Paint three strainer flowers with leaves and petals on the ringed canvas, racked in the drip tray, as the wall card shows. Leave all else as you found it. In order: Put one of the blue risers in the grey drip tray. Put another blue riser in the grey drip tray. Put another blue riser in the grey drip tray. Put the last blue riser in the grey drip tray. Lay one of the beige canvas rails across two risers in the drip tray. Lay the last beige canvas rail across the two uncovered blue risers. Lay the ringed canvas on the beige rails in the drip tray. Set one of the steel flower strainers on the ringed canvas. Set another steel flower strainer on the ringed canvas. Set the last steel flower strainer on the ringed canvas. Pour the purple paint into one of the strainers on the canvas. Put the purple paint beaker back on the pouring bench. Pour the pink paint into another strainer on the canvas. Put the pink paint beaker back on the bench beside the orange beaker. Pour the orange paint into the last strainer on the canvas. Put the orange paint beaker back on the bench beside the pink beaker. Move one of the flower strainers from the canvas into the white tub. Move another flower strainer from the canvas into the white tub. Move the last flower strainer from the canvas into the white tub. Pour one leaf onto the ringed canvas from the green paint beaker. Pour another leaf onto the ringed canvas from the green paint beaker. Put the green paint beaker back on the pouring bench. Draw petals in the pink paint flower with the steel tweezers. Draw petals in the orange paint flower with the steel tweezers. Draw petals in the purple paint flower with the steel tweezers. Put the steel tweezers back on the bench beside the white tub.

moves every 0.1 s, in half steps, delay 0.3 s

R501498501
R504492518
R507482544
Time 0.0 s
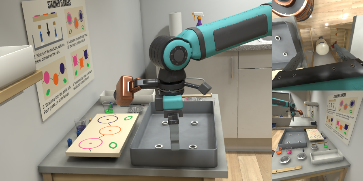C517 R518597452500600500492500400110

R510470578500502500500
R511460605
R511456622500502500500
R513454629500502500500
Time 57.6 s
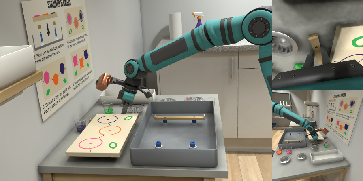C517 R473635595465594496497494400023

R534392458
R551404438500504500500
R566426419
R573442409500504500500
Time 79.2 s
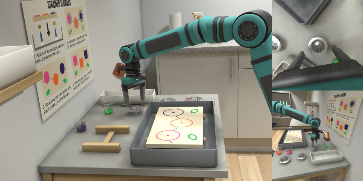C517 R489625615500600499429499429092

hold
hold
R500496494
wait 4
R501518499
R500538497
R500554497
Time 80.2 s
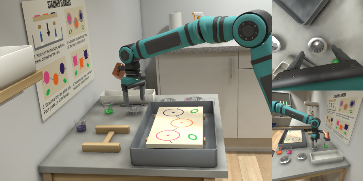C517 R489625614500600499429499429092

R500552497
R501534499
hold
hold
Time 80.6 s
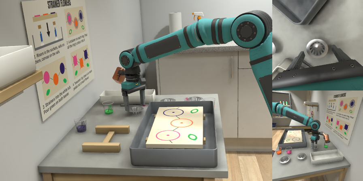C517 R489633614500600499429499429092

hold
R501496499501500499478
hold
hold
hold
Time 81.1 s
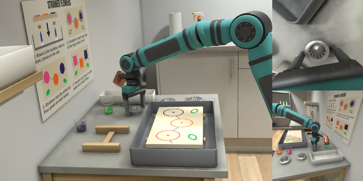C517 R489635614500600499429499429092

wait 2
R501470496501498501504
R503442492
R510410473501494501500
R517398452500490500500
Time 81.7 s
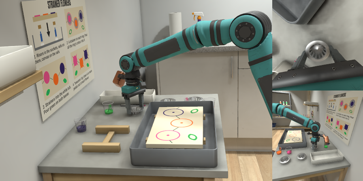C517 R489635614500600500429500429073

R524404422500484500500
R531422401500482500500
R535442385499478499500
R538452380499476499500
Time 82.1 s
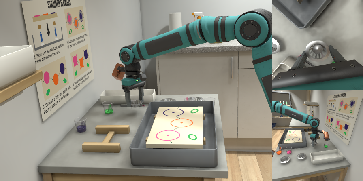C517 R490621609500600501432500426073

R540460376497474500500
R540464373499474501500
R541470371499474501500
R540478370500476500500
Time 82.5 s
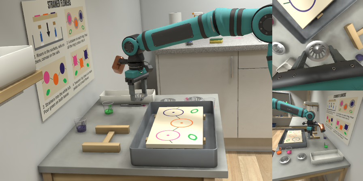C517 R496611590500600501443501418073

R541488371499474499500
R540496370499474499500
R541502371497474500500
R540510373499474501500
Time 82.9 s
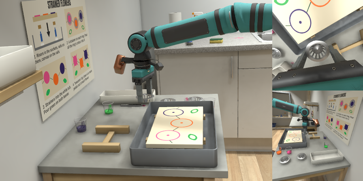C517 R502606568500600501456501410073

R540518373499474501500
R540524373500476500500
R538530374499476499500
R537534378499476499500
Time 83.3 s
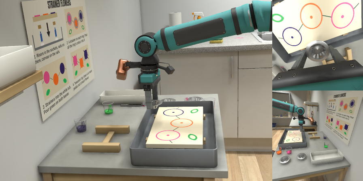C517 R509607546500600500471500404073

R532540397497480500500
R525544421499484501500
R516542453
R507538479
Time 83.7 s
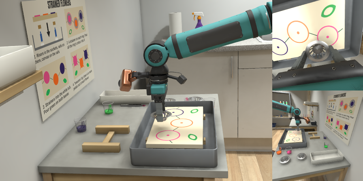C517 R515613525501600501486501401073

R501524496
hold
hold
R501498499
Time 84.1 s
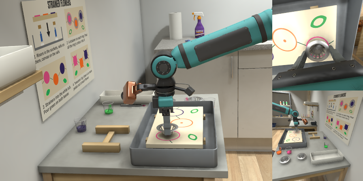C517 R518620517500600500491500400073

hold
hold
hold
hold
hold
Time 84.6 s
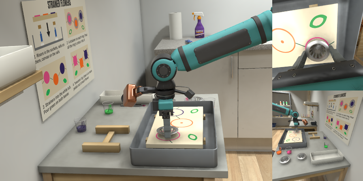C517 R518621516500600500491500400073

R501498501
R503498503
hold
R501498501
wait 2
R503498500500500500515
R503498500
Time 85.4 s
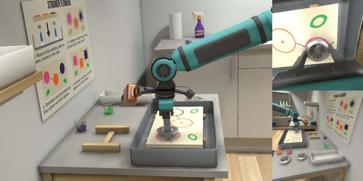C517 R518621517500600500491500400073

hold
hold
hold
hold
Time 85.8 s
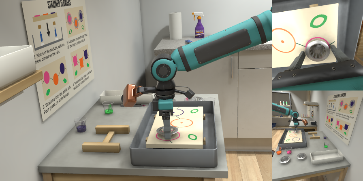C517 R518621517500600500491500400088

R501470504
R501444513500502500500
R506428545500508500500
R510436581500516500500
R511450613500522500500
R513466629500524500500
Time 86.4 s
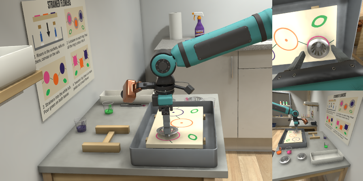C517 R518614519500600500490500401088

R514476636500524500500
R516482637501524499500
R516486637501526499500
R516492637503526500500
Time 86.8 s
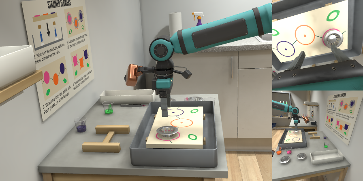C517 R520607540500600499476499403088

R514498639503526500500
R514504639503526500500
R514510639501526499500
R516516637503526500503
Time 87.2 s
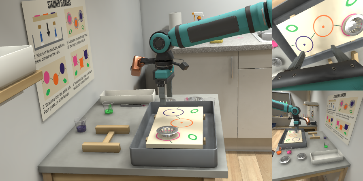C517 R522606564500600499461499408088

R514524636503524500500
R514528636503524500500
R514534633501524499500
R514538633501524499500
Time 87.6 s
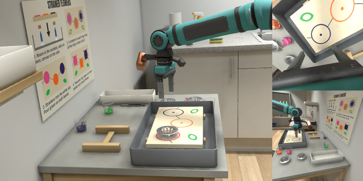C517 R524608587500600499447499415091

R514542630503524500500
R514544627503524500500
R513546623501524501500
R511548616500522500500
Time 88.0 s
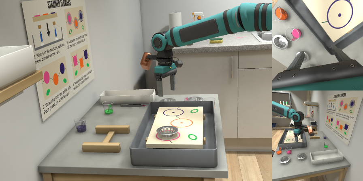C517 R527615611500600499436500423091

R510540598501518499500
R509530574503514500500
R504514541503508500500
hold
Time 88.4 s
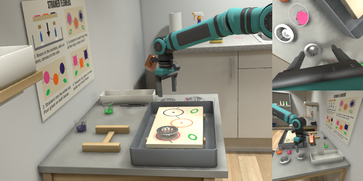C517 R529623631500600499426499433091

R503498503
hold
hold
hold
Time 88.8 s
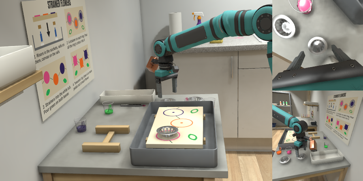C517 R529625637500600500424500435091

hold
hold
hold
R501496496
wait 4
R500518497
R501540496
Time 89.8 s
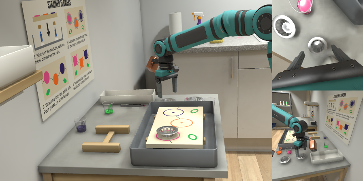C517 R529625636500600500424500435091

R501554496
R501550496
R501532499
R501516499
R501502499
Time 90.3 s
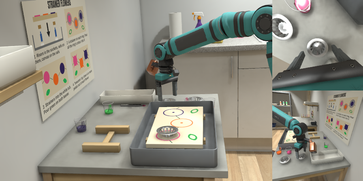C517 R529632636500600500424500435091

hold
R501496499499500501478
hold
hold
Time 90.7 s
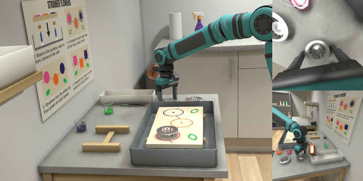C517 R529635636500600500424500435091

hold
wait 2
R501470496
R501444487
R503420460503494500500
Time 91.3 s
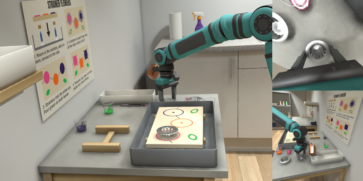C517 R529635636500600499424499435075

R506416429503490500500
R507420402500484500500
R507430385500482500500
R508442378497480500500
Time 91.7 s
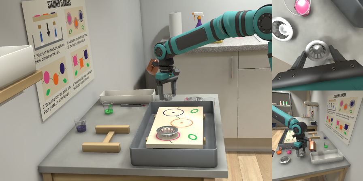C517 R529624631500600500425500433075

R507450374499480501500
R508456370499480501500
R507462368500480500500
R507472366499480499500
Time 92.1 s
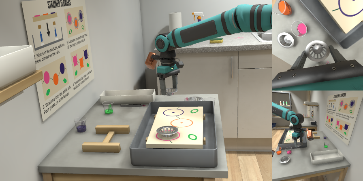C517 R530614611500600500434500425075

R507480366499478499500
R507490366497478500500
R508500364499478501500
R508510364499480501500
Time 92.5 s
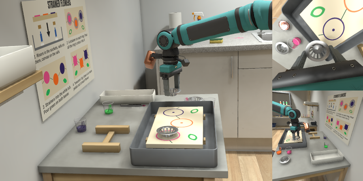C517 R531609591500600500442500419075

R508516364499480501500
R508524367499480501500
R508530373497480500500
R507536391497482500500
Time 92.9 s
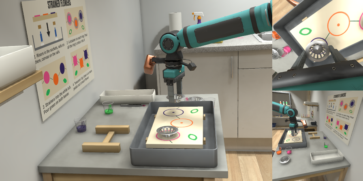C517 R532609568500600500453500412075

R504542417497486500500
R503542449
R501538476
R501524493
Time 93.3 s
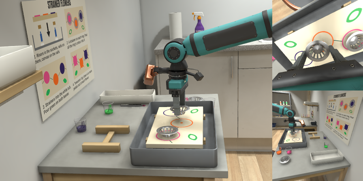C517 R533616545500600500465500406075

hold
hold
hold
hold
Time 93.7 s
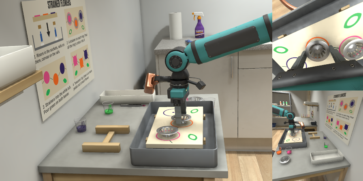C517 R533621542500600499466499406075

hold
R501498501
hold
hold
hold
R501498499500500500513
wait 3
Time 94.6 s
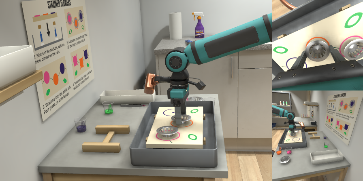C517 R533621543500600499466499406076

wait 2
R504470504
R507446516501502501500
R518438549501510501500
R530456586500520500500
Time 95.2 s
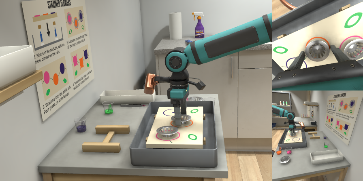C517 R533620543500600499466499406088

R537478616500526500500
R541494629501528499500
R544500634501530499500
R545504636501530499500
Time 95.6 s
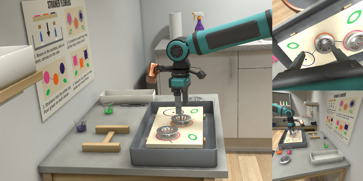C517 R537612555499600499457499410088

R545504636501530499500
R545504636503530500500
R545504636503530500500
R545504636503530500503
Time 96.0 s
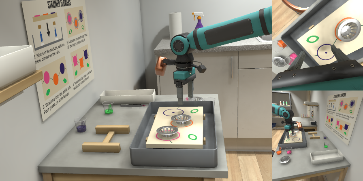C517 R544613578500600499442499419088

R544506634501530499500
R544504634501530499500
R544506634501528499500
R545508633501528499500
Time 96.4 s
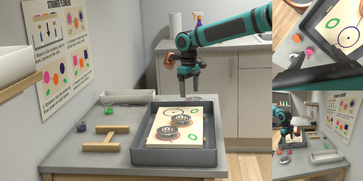C517 R552613601499600499428499430091

R541522623503526500500
R537538607503524500500
R526554574503516500500
R514556540501510499500
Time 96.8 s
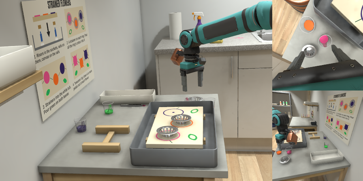C517 R559615624499600499417499444091

R506540514
hold
hold
hold
